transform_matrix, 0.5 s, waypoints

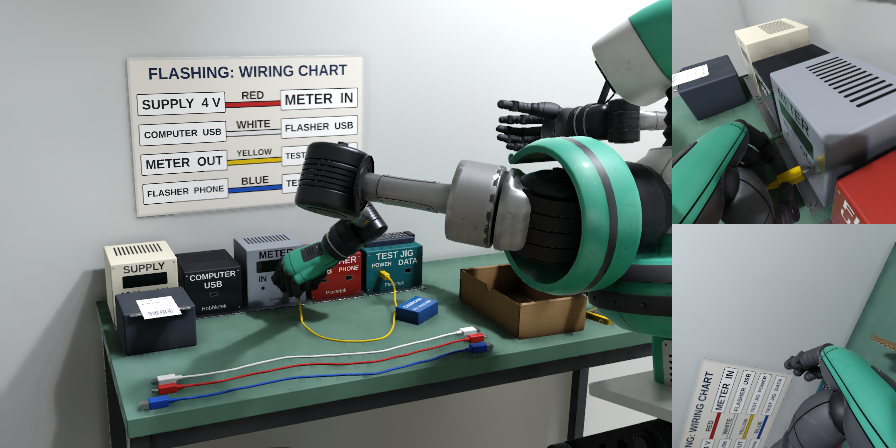R 502 5 377, 61 79 11, 75 -53 -39, 96, tips 15 -12 123, 21 106 124, 4 106 125, -13 107 122, -28 104 102. L 654 358 34, 47 -2 -88, -11 -99 -4, 1, tips 18 -34 107, 18 -57 109, 7 -45 63, -10 -44 56, -23 -42 51. Base. Camera -683 803 527, 90 -36 -25, -37 -93 0
right matrix: 0.246 0.754 0.609 0.502 -0.318 -0.530 0.786 0.005 0.915 -0.387 0.109 0.377; gripper: 0.096; thumb: 0.015 -0.012 0.123; index: 0.021 0.106 0.124; middle: 0.004 0.106 0.125; ring: -0.013 0.107 0.122; little: -0.028 0.104 0.102
left matrix: 0.878 -0.111 0.466 0.654 -0.115 -0.993 -0.018 0.358 0.465 -0.038 -0.885 0.034; gripper: 0.001; thumb: 0.018 -0.034 0.107; index: 0.018 -0.057 0.109; middle: 0.007 -0.045 0.063; ring: -0.010 -0.044 0.056; little: -0.023 -0.042 0.051
base: 0.000 0.000 0.000

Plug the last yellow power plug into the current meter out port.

right matrix: 0.247 0.754 0.609 0.503 -0.318 -0.530 0.786 0.005 0.915 -0.388 0.109 0.377
left matrix: 0.877 -0.111 0.467 0.646 -0.116 -0.993 -0.018 0.357 0.466 -0.038 -0.884 0.035; gripper: 0.000; thumb: 0.022 -0.057 0.091; index: 0.024 -0.035 0.092; ring: -0.010 -0.044 0.055; little: -0.022 -0.042 0.051
base: 0.000 0.000 -0.001
